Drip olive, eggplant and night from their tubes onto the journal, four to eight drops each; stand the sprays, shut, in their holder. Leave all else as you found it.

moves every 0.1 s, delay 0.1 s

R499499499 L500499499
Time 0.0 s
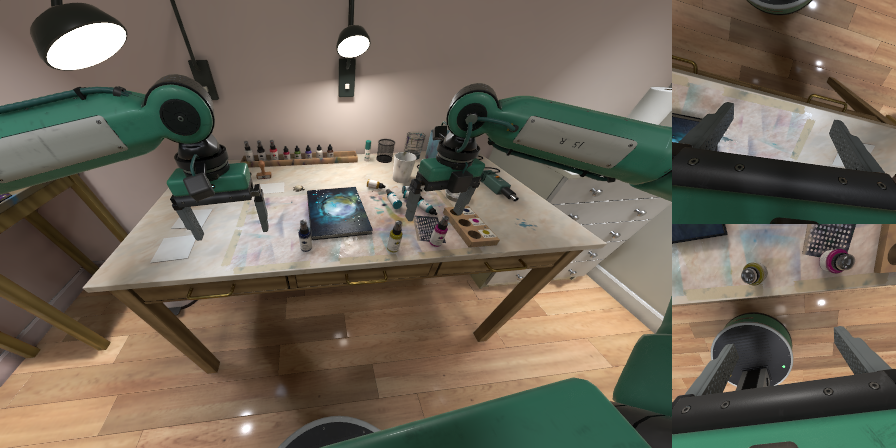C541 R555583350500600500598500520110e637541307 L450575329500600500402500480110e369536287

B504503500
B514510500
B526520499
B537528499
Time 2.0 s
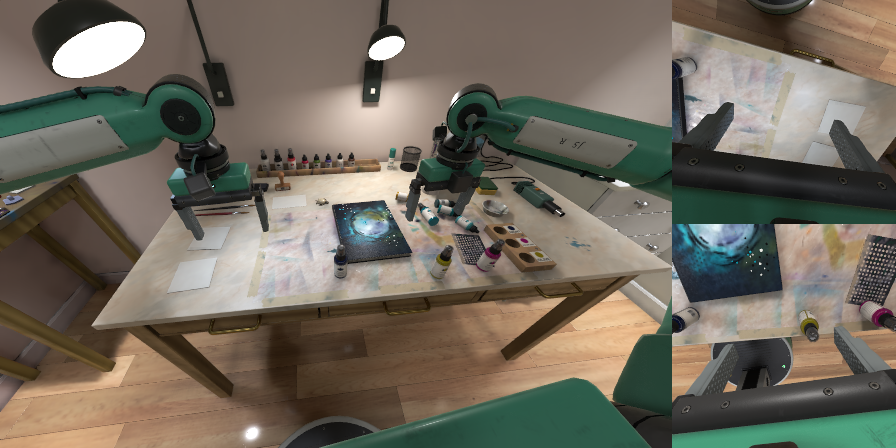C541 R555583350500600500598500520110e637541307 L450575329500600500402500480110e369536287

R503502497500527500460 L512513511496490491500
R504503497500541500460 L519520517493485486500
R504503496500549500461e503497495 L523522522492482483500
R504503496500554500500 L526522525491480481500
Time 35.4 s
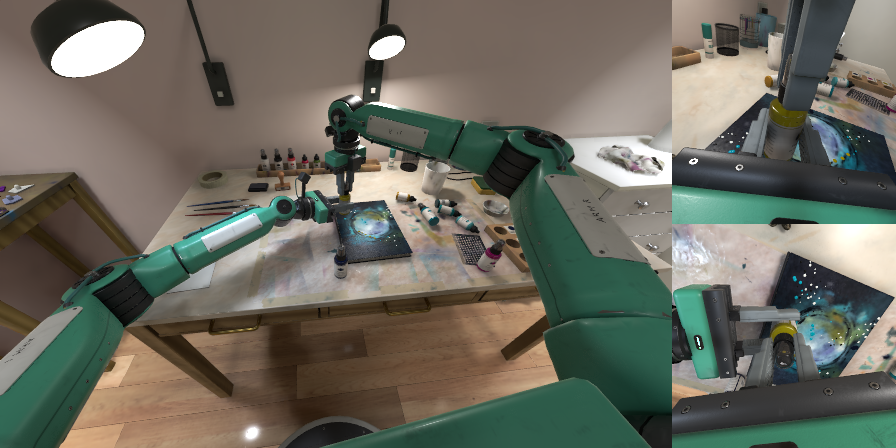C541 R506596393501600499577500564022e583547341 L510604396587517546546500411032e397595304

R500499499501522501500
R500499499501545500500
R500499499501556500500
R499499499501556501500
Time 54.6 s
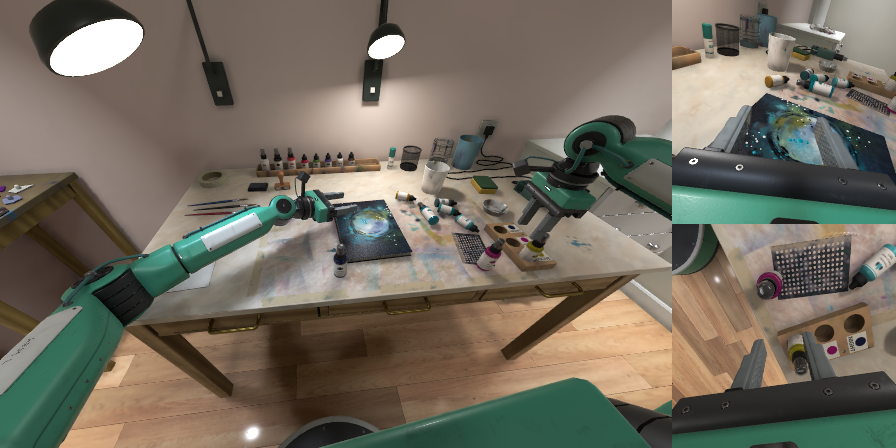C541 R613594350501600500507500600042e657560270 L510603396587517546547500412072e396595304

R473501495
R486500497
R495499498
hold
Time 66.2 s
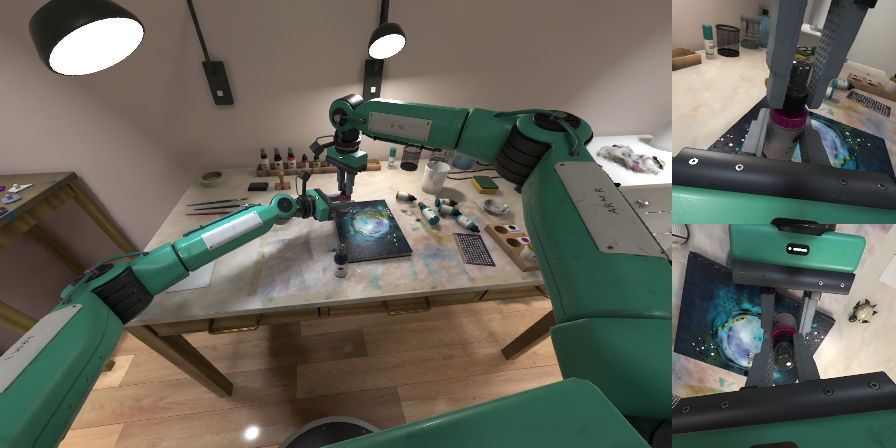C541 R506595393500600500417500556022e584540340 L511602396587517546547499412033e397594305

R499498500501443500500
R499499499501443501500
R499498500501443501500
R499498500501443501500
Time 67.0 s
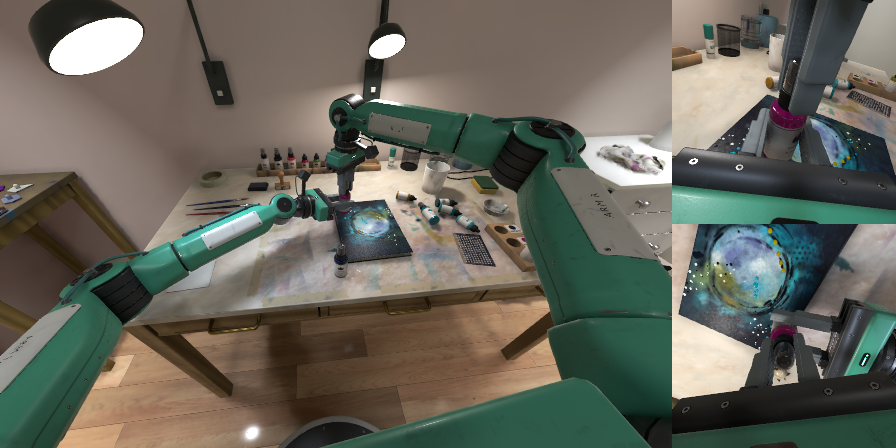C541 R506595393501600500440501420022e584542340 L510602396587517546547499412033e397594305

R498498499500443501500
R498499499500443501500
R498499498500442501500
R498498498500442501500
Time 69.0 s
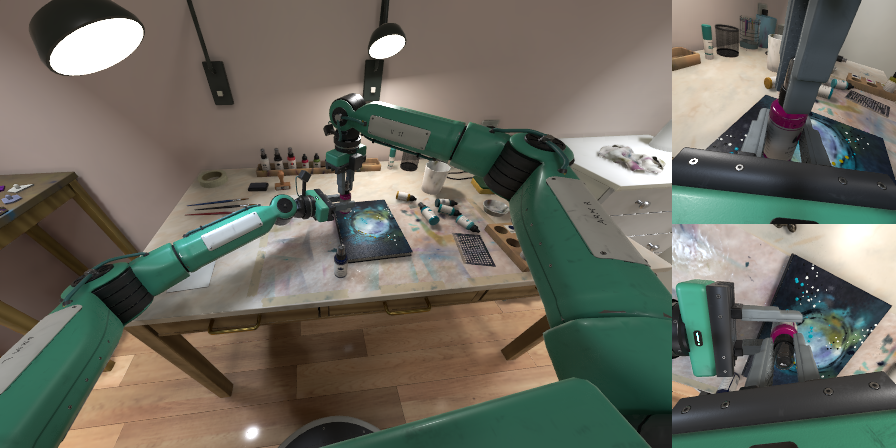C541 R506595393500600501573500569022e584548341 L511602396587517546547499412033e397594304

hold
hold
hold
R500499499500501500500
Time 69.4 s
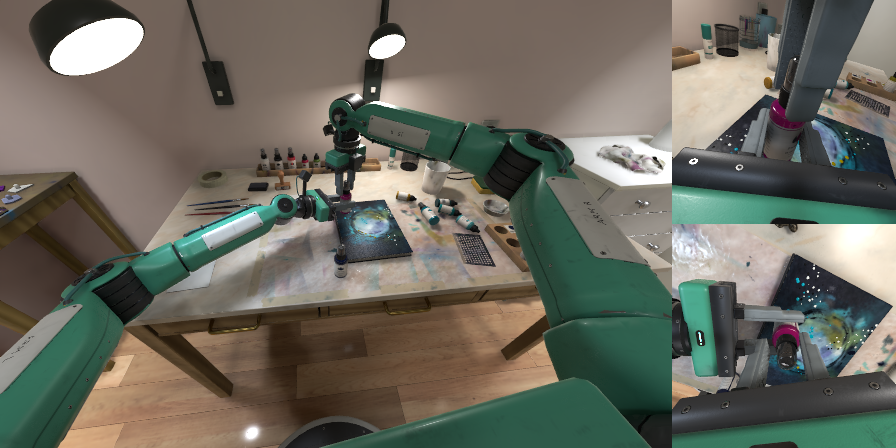C541 R506595393500600501572500569034e584548341 L511603396587517546547499411033e397594305

R500499499500516500500
R500499499500536500500
R500498499500549500500
R500499499500553500500
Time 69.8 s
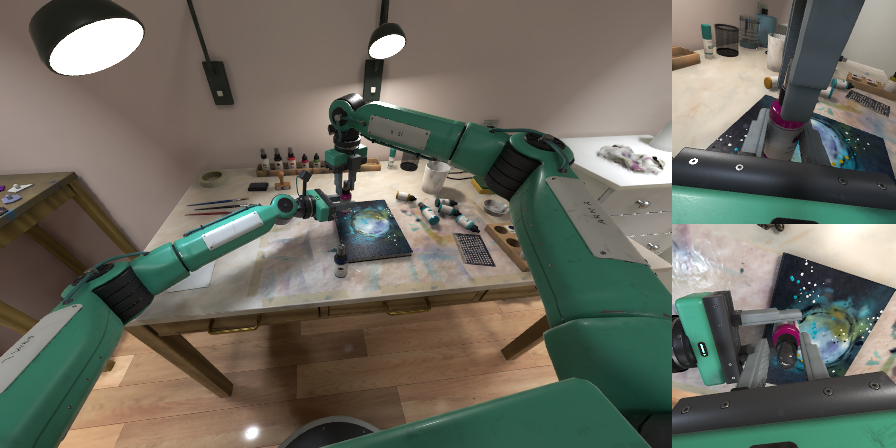C541 R506595393500600501587500550034e584548341 L511603396587517546547500411033e397594305

R500499499500554501500
R500499499500553501500e498497500
R500499499499553501500
R500499499499553500500
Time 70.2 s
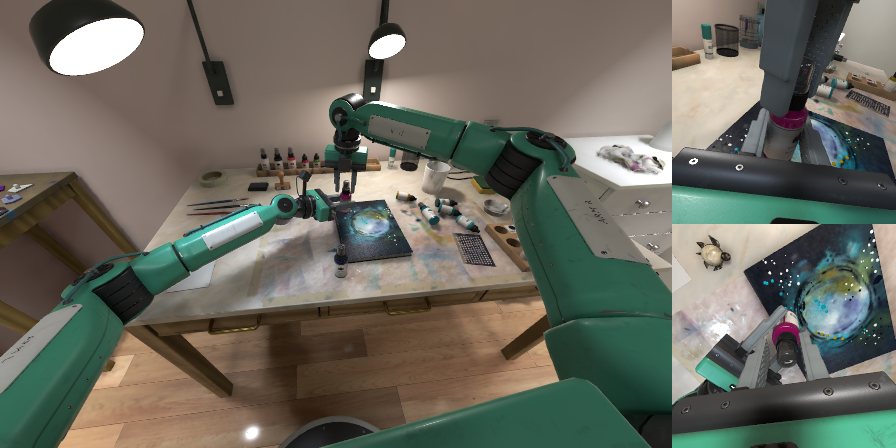C541 R506595393500600501597500476034e584547341 L511602396587517546547499412033e397594305

R500499499500553500500
R500499499500554500500
R500498498500554501500
R499498498500553500500e497496500
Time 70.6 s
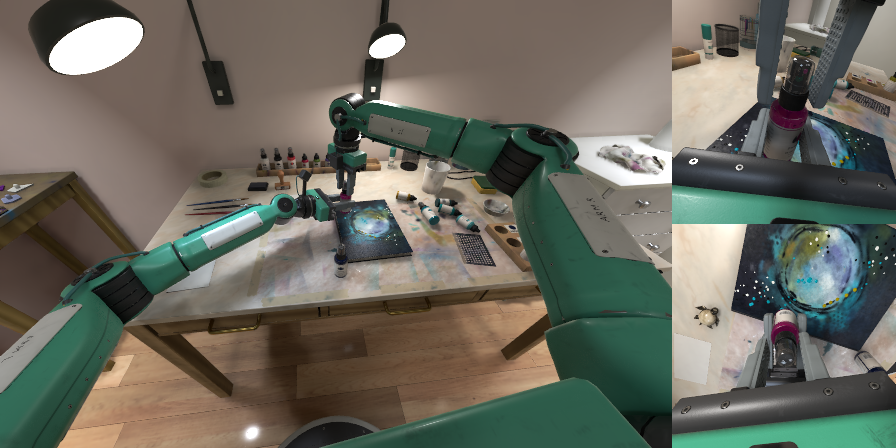C541 R506595393500600500545500411034e584545341 L511602396587517546547500412033e397594305

R499499499500553500500
R499499499500553500500
R500500499500553500500
R500499499500554501500
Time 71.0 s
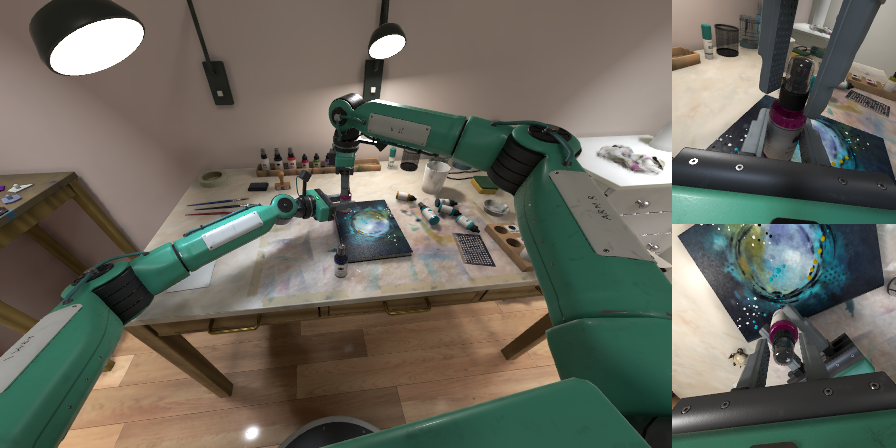C541 R506595393500600500481500402034e584544341 L511602396587517546547500412033e397594305

R500499499500554501500e499495499
R500498499500553500500
R500498498500553500500
R499499498500553500500
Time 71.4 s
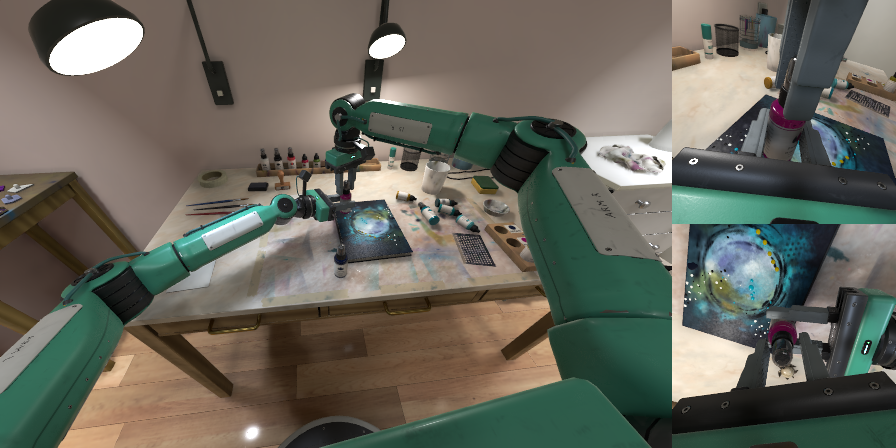C541 R506595393500600501418500443034e584542340 L511602396587517546547499412033e397594305

R500499499500554500500
R500499499500553500500
R500499499500538500500
R500499499500517500500
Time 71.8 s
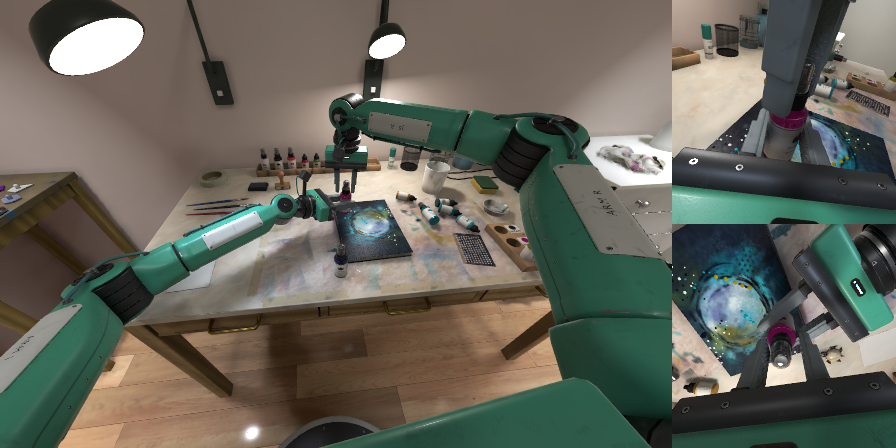C541 R506595393500600501401500516034e584540340 L511602396587517546547499412033e397594305

R499499499500504500500
hold
hold
hold
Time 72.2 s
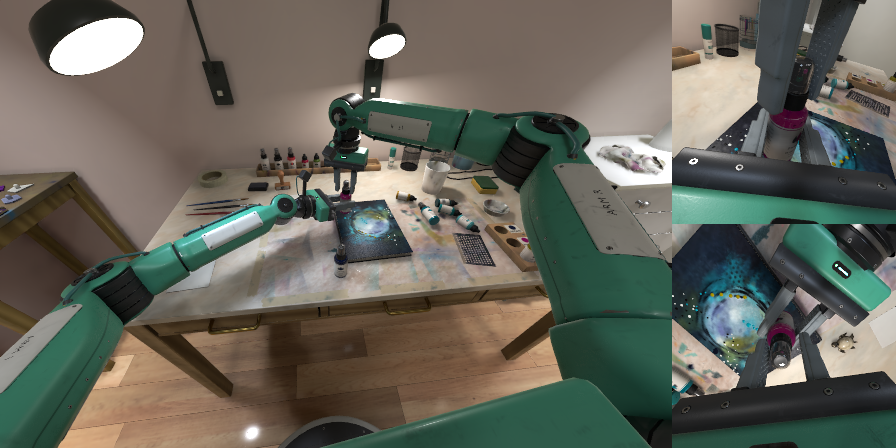C541 R506595393500600501405500531034e584540340 L511602396587517546547499412033e397594305

hold
hold
R500499498500500500466
hold
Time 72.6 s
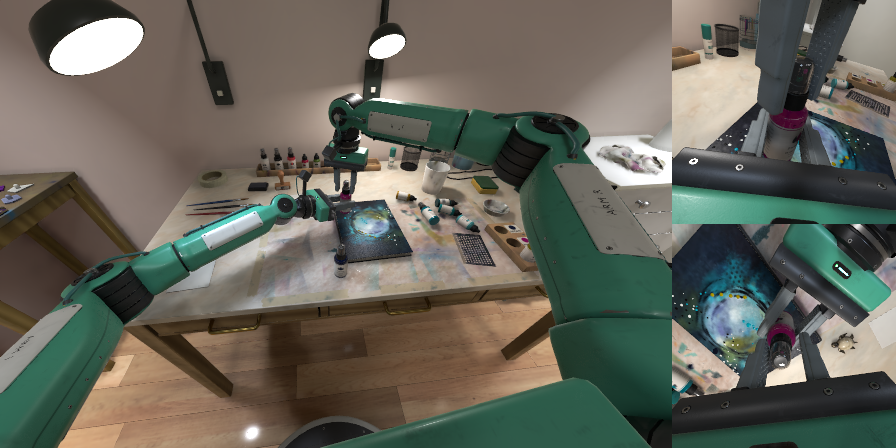C541 R506595393500600501405500531031e584540340 L511602396587517546547499412033e397594305

hold
hold
R499498499500491501500
R499498499500470501500
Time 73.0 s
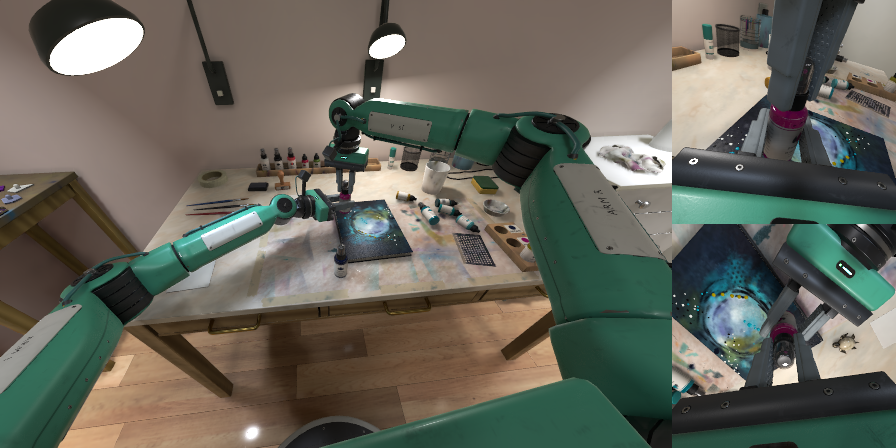C541 R506595393500600500405500531023e584540340 L511602396587517546547499412033e397594305

R499498499500452500500e496504502
R499499499501443500500
R498498499501441500500
R499498499500441500500
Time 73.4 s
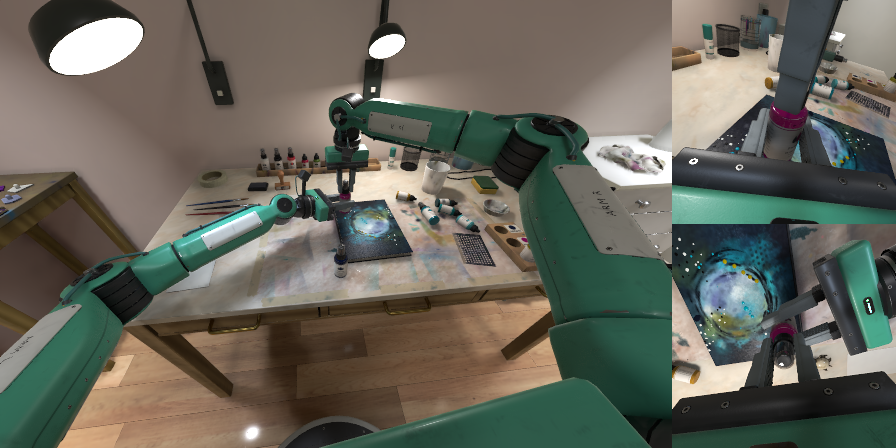C541 R506595393500600500403501474023e584541340 L511602396587517546547499412033e397594304

R499499499500441500500
R499499499500441501500
R499498499500441501500e498503501
R498498499500441500500
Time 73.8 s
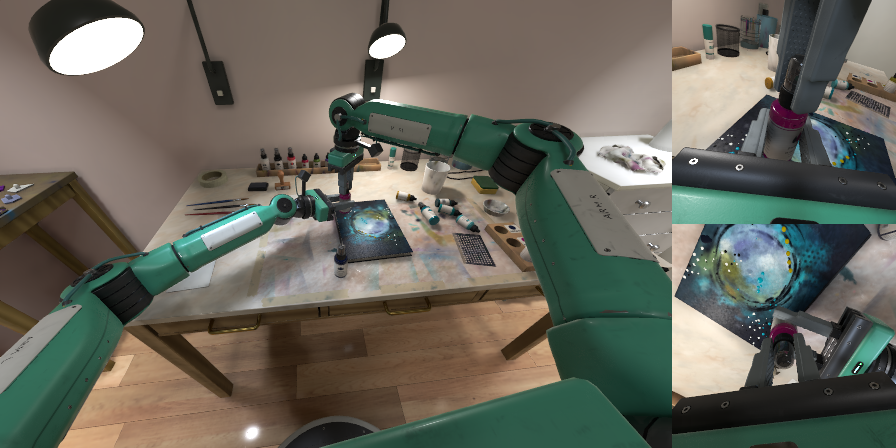C541 R506595393500600500454500411023e584544340 L511602396587517546547499412033e397594304

R498498499501441500500
R498499499500442500500
R499499499500442500500
R499499499500441500500
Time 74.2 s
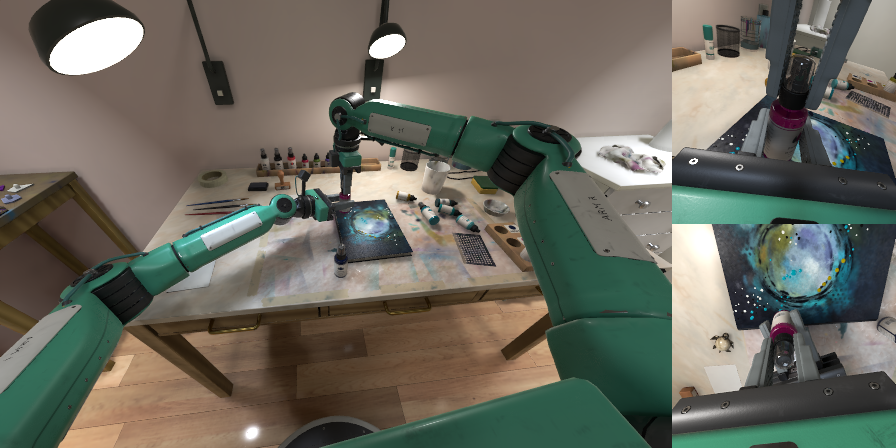C541 R506595393500600500534500406023e584545341 L510602396587517546547499412033e397594304

R499498498500441501500
R499498498500441501500e498502501
R499498499500441500500
R498498499501441500500
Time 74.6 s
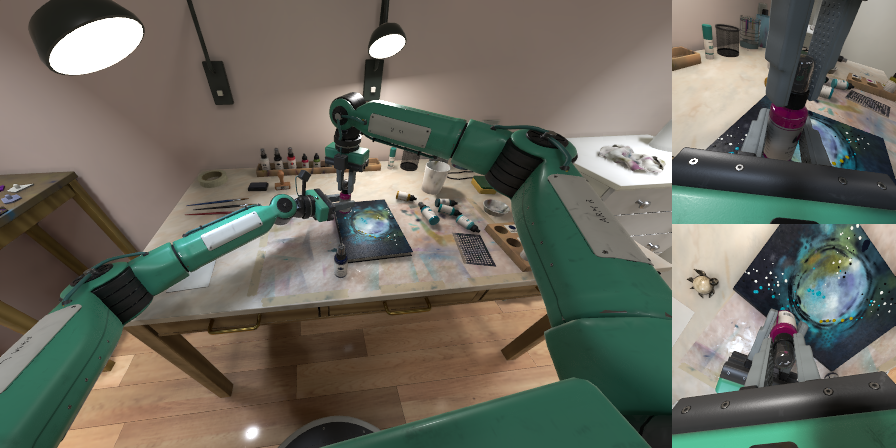C541 R506595393500600500593500462023e584546341 L511602396587517546547499412033e397594304

R498499499501441500500
R499499498500441500500
R499497498500450500500
R499496499500471500500
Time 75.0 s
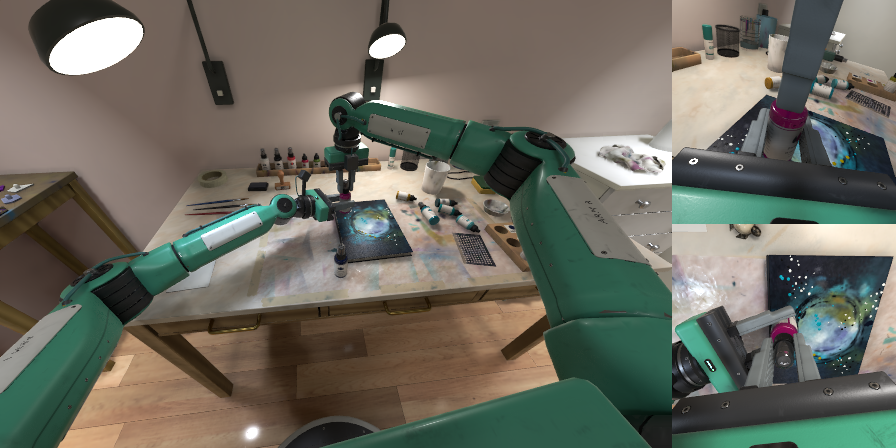C541 R506594393500600500590500543023e584547341 L511602396587517546547500412033e397594304

R499495499
R499496499
hold
hold
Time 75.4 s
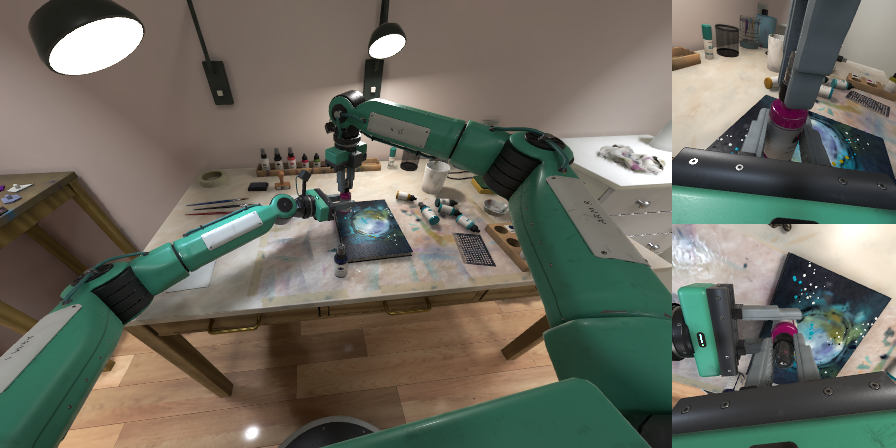C541 R506593393500600500576500565023e584547341 L511602396587517546547499412033e397594305

hold
hold
hold
hold
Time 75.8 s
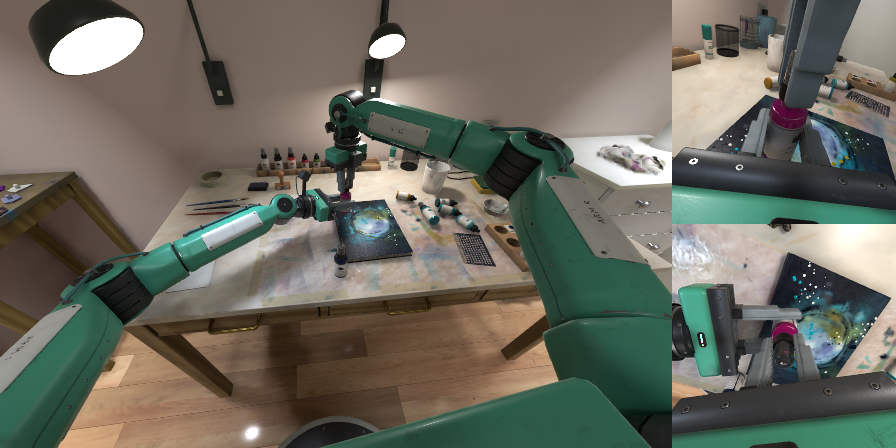C541 R506593393500600500576500564023e584547341 L511602396587517546547499412033e397594305

R499484498
R500468498
R500457498
R500457498
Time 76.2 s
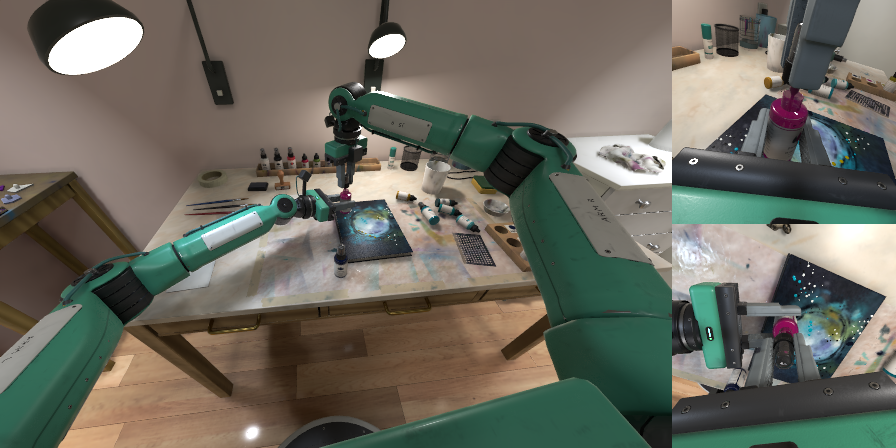C541 R506587393500600500576500564023e583545341 L511602396587517546546499411033e397594304

R501466498
R503478497
R507489494e505493497
R511495491
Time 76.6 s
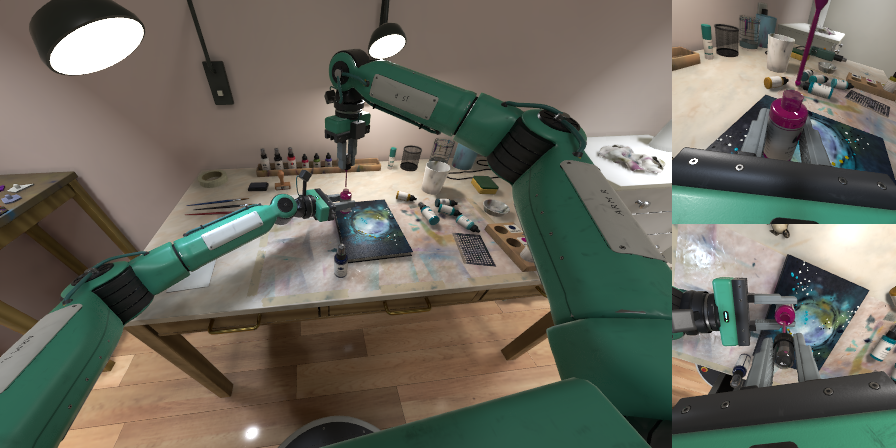C541 R506574393500600500577500564023e582539340 L511602396587517546547500411033e397594305

R515500488
R516504487
R516511488
R514518489
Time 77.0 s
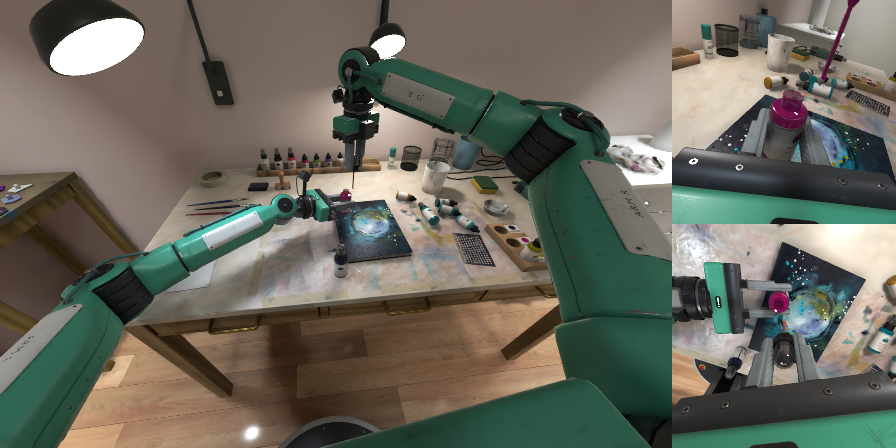C541 R512574389500600501577500564023e589538338 L511603396587517546547500411033e397594305

R512528490
R511536491
R510539492
R508535493
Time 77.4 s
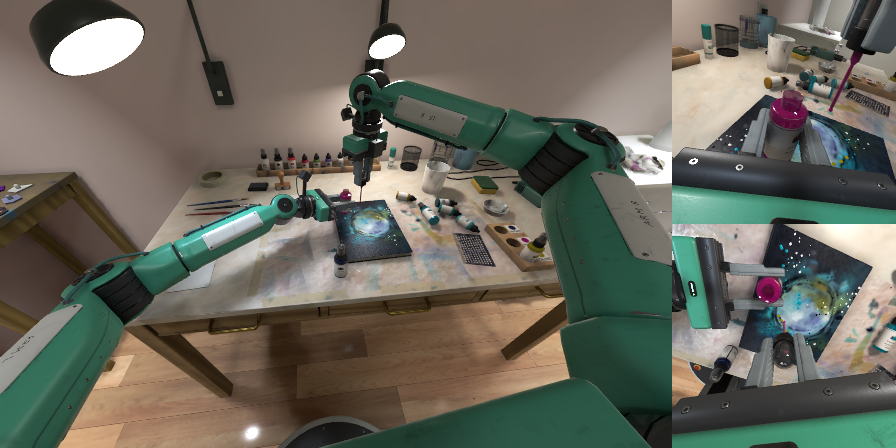C541 R517585385500600500577500564023e597544337 L511603396587517546547499411033e397594305

R505521495
hold
R501499497
hold
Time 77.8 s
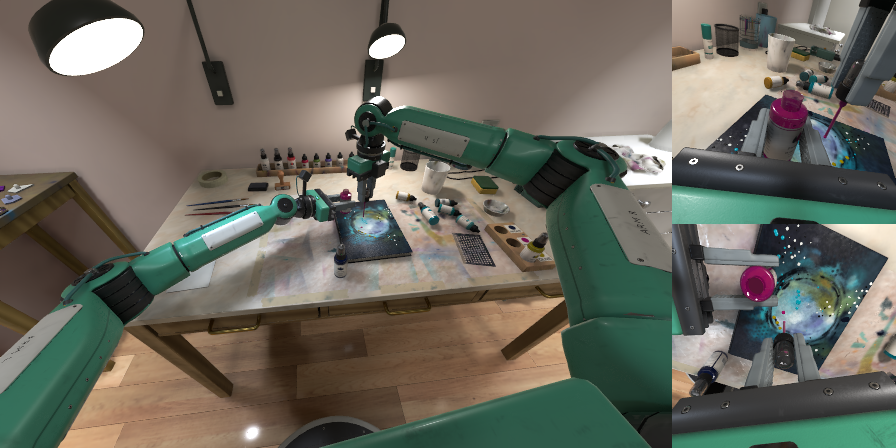C541 R520595383500600500577500564023e600549336 L511603396587517546547499412033e397594305

R501498498
R501498498
R502499498
R502499498
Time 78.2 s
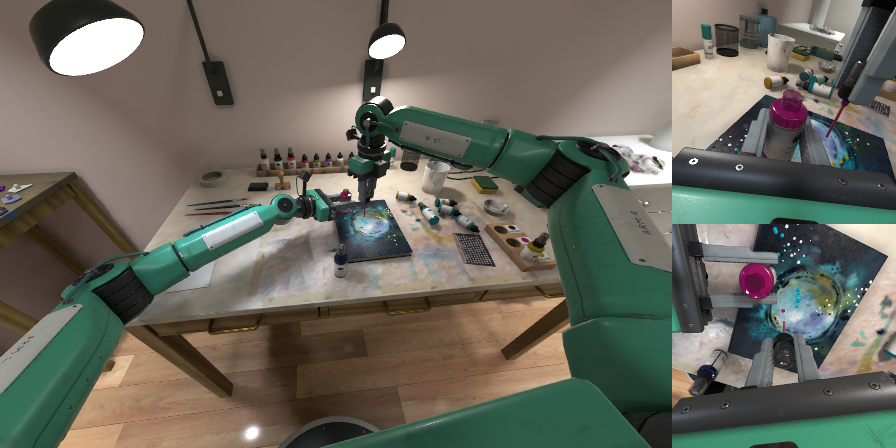C541 R521595383500600500576500564023e601549335 L511603396587517546547500412033e397594305

R501499498
R501499497
hold
R501499498
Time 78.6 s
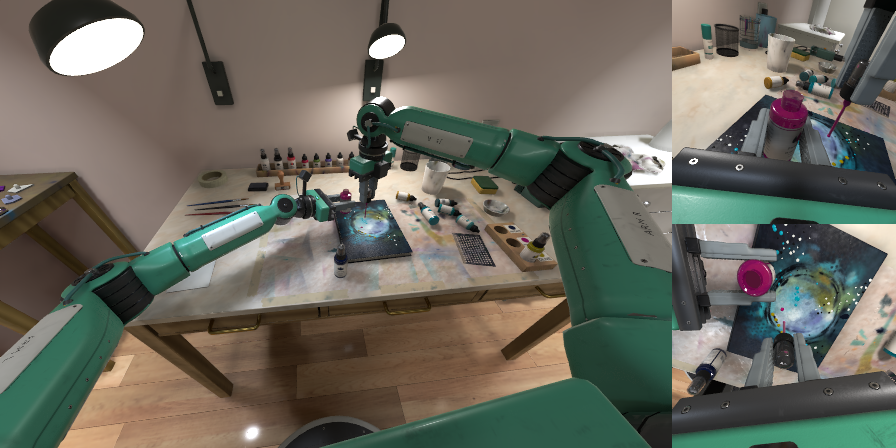C541 R521595382500600500577500564023e602549335 L511603396587517546547499412033e397594305

R501499498
R502499498
R502498497
hold
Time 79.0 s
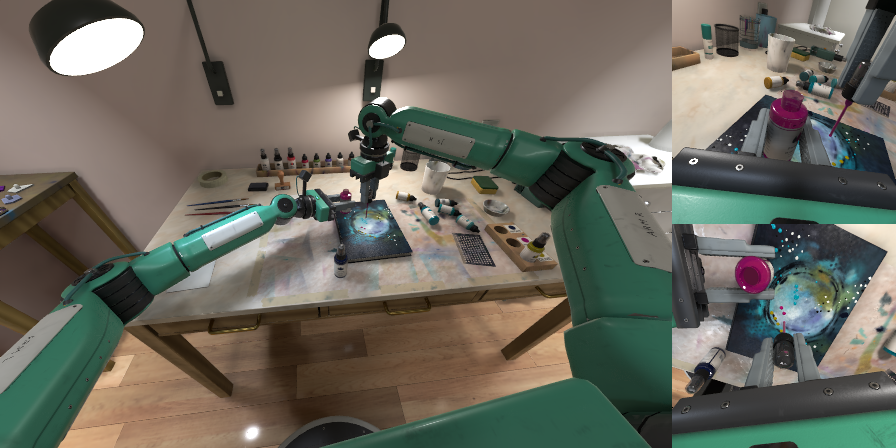C541 R522595382500600500577500564023e603549335 L511603396587517546547499412033e397594305

R501499498
R501499498
R501499498
R501499498
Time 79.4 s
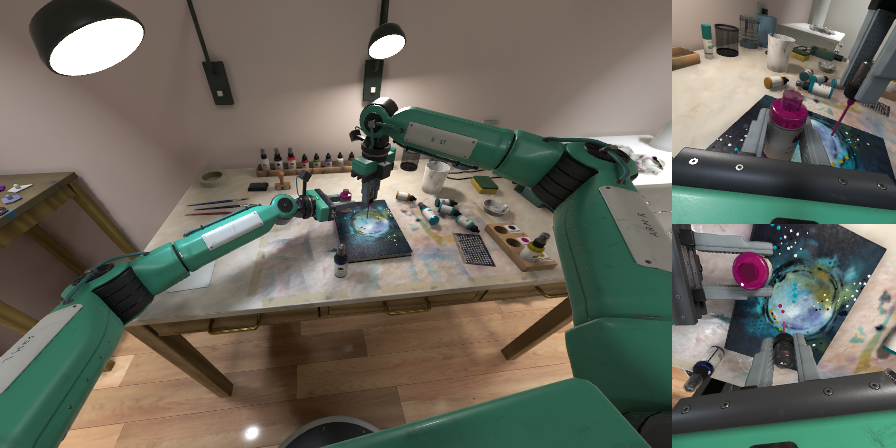C541 R523595381500600500577500564023e604549334 L511603396587517546547499412033e397594305

R501499497
R501499497
R501499498
R501499498
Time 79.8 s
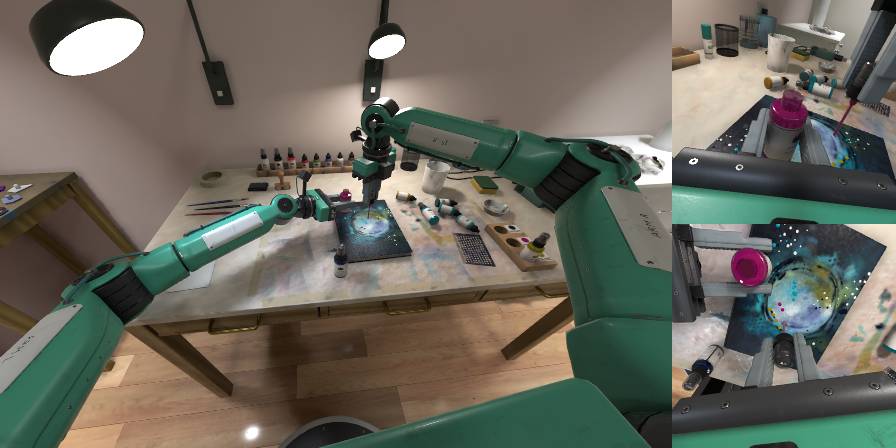C541 R523595381500600500577500564023e604549334 L511603396587517546547499412033e397594305

R502499498
hold
R501498498
R501498497
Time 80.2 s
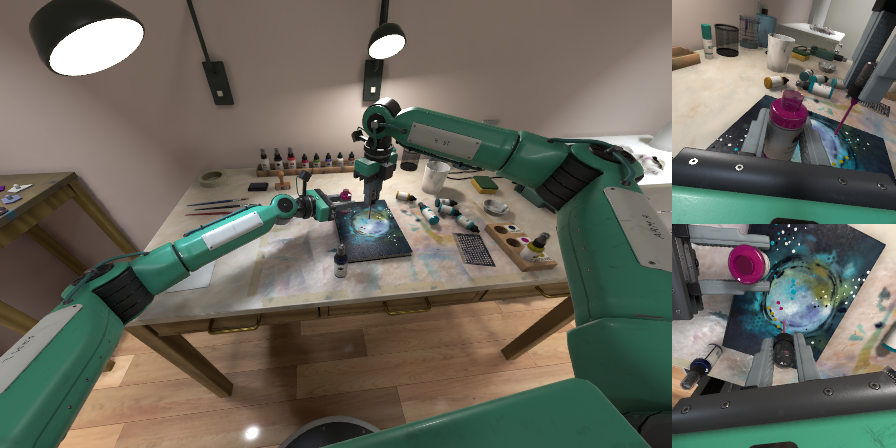C541 R524595381500600500577500564023e605549334 L511603396587517546547500412033e397594305

R501499497
R501499497
R501499498
R501499498
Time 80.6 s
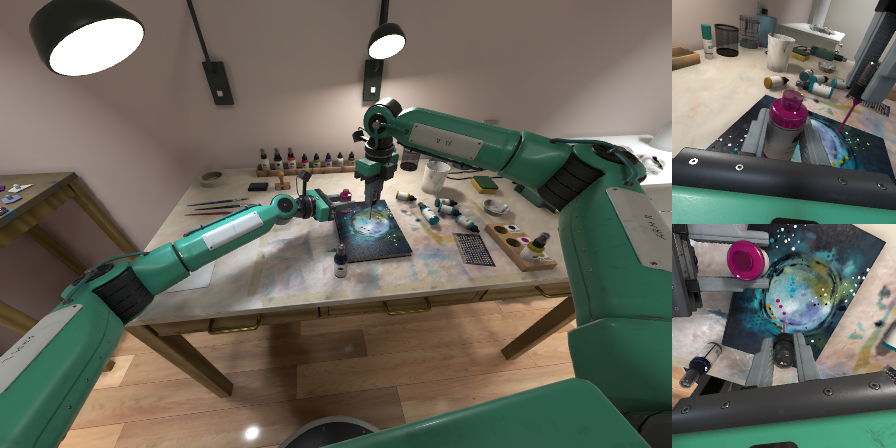C541 R525595380500600500577500564023e606549333 L511603396587517546547500412033e397594305

hold
hold
hold
hold
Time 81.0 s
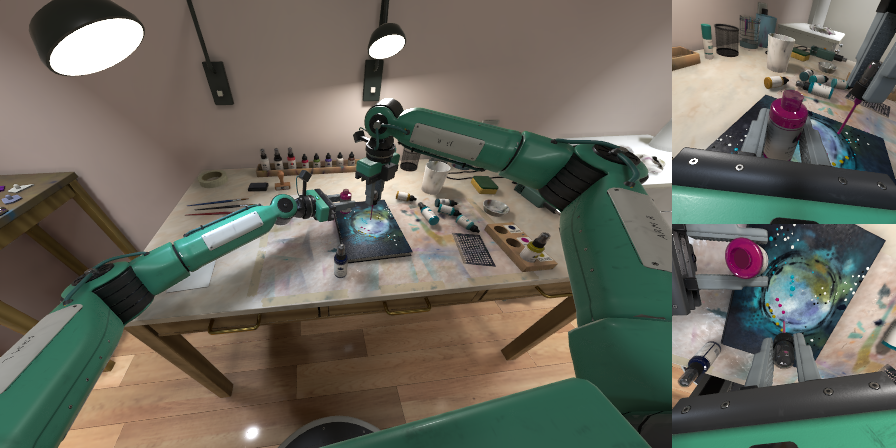C541 R525595380500600500577500564023e606549333 L511603396587517546547500412033e397594305

hold
hold
hold
hold
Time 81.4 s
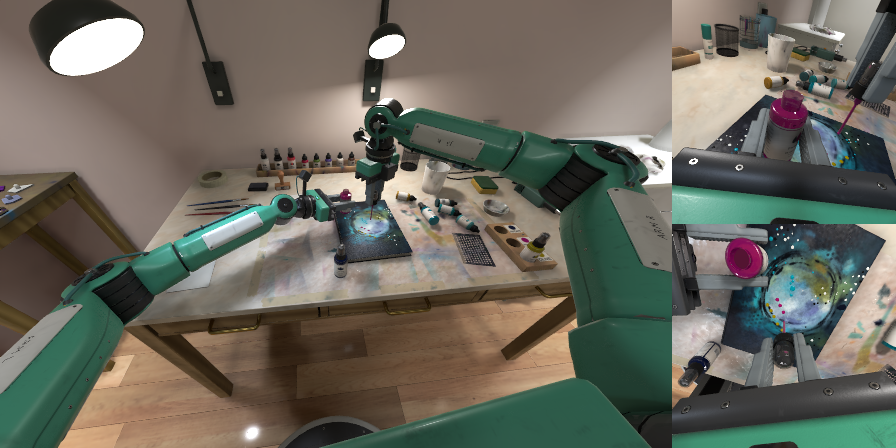C541 R525595380500600500577500564023e606549333 L511603396587517546547499412033e397594305

hold
hold
R500499498
R501499498
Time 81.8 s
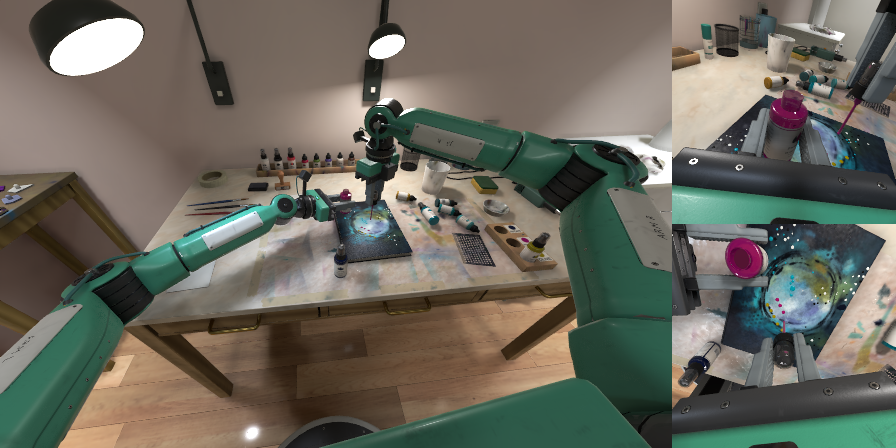C541 R525595380500600500577500564023e606549333 L511603396587517546547500412033e397594305

R502499497
R502499497
R502499497
hold
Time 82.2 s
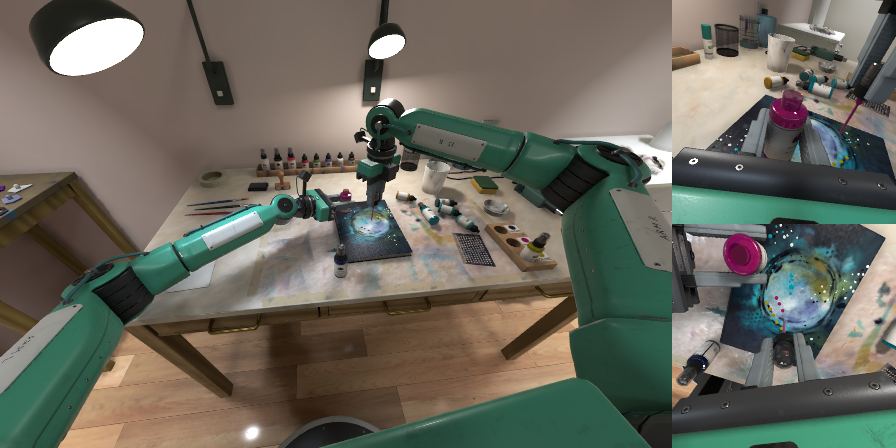C541 R526595379500600500577500564023e607550333 L511603396587517546547500412033e397594305

R502499498
R502499497
R502499497
R501499497
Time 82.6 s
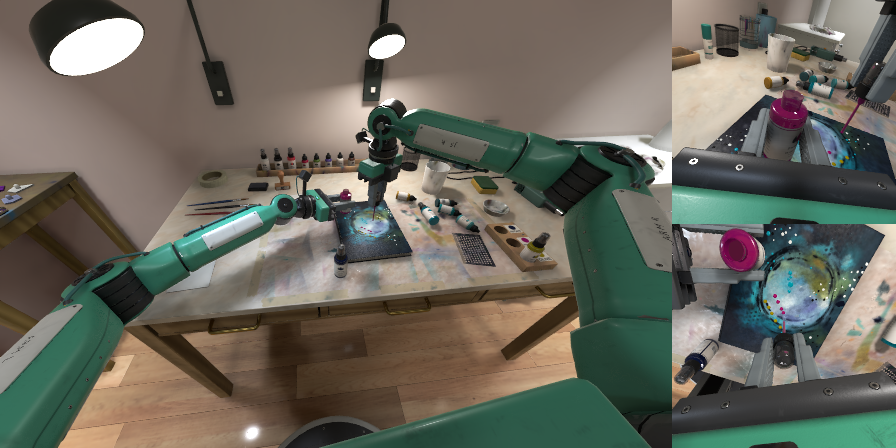C541 R527595379500600500577500564023e608550332 L511603396587517546547499412033e397594305

R501499498
R501499498
R502498498
R502498497
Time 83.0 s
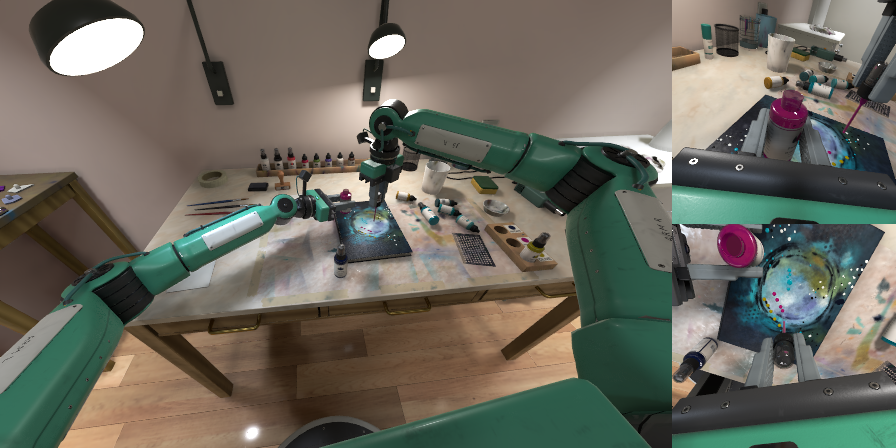C541 R528595378500600500577500564023e609550332 L511603396587517546547499412033e397594305

R502498497
R501499497
R501499497
R501499497
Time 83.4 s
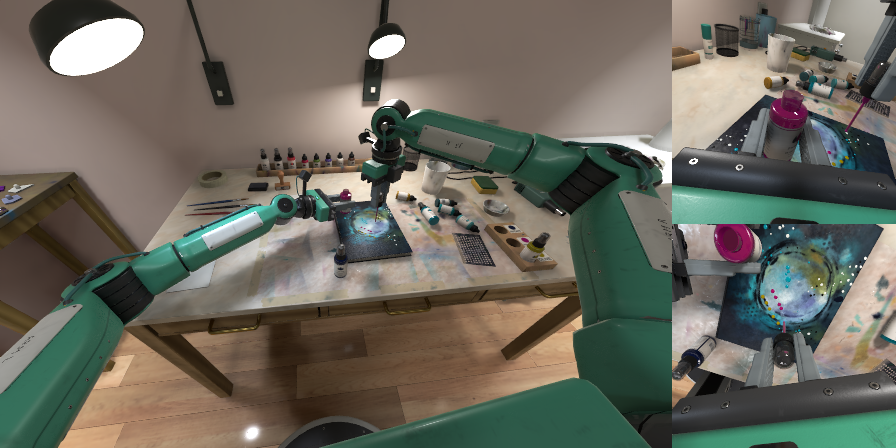C541 R529595377500600500577500564023e610550331 L511603396587517546547500412033e397594305

R502499498
R502499498e499496500
R502499497e501497499
hold
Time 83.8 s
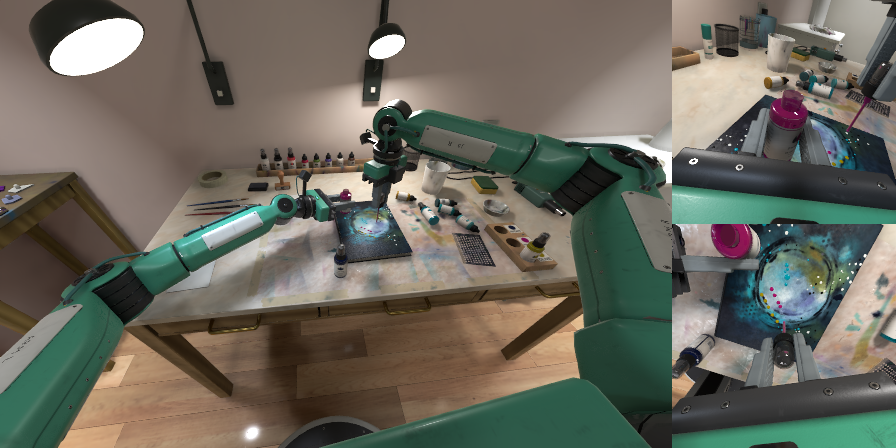C541 R529595377500600500577500564023e611549331 L511603396587517546547499412033e397594305

R501499497
R501499498
hold
hold
